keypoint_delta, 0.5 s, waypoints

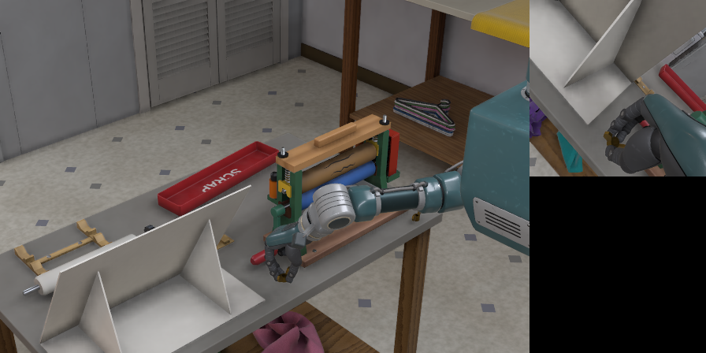R 32 1065 1385, 0 100 0, -84 0 53, 8, tips 15 32 125, 24 54 125, 6 57 125, -10 42 59, -22 41 53. Base. Camera 1116, 0 51 86, 100 1 0

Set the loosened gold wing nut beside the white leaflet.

R500539499493499504507499496t500506499i499497499m501497499r499500499l500500500 B500500500
